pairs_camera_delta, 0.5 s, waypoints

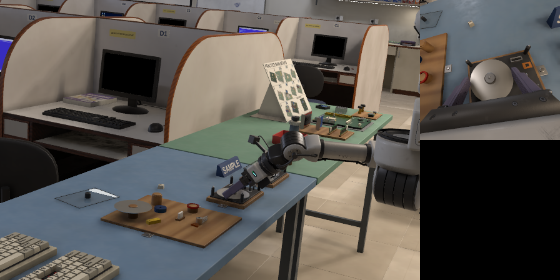R 70 142 1779, -70 56 45, 43 -17 89, 91. Camera 578, 8 -97 -23

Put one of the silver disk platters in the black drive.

position x=+0 y=+0 z=+1 rotation rx=+0.0 ry=+0.0 rz=-0.1 grip=+15
